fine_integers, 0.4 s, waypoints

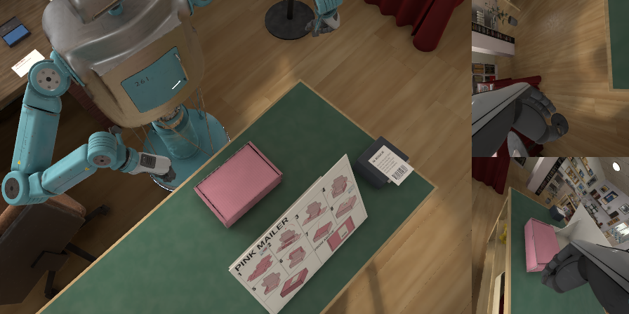R 399 -158 975, 4 -6 -100, 65 76 -2, 0, tips 14 41 123, 21 51 125, 4 49 124. L 285 531 969, -59 -16 -79, -38 -80 45, 29, tips 15 -25 125, 21 -69 125, 4 -68 125. Base. Camera 851 -136 1949, -34 17 -92, 61 79 -9
39898,-15846,97456,10592,28956,-658,0,1436,4097,12340,2124,5065,12520,395,4929,12437,28491,53098,96941,25825,-7482,-7834,2877,1525,-2488,12455,2128,-6891,12534,394,-6838,12531,0,0,0

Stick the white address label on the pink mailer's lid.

39916,-15906,97457,10719,29050,-662,0,1508,4307,12271,2099,4799,12422,358,4881,12416,28455,53195,96925,25815,-7481,-7827,2922,1537,-2452,12462,2129,-6905,12574,397,-6858,12538,350,6618,-1811
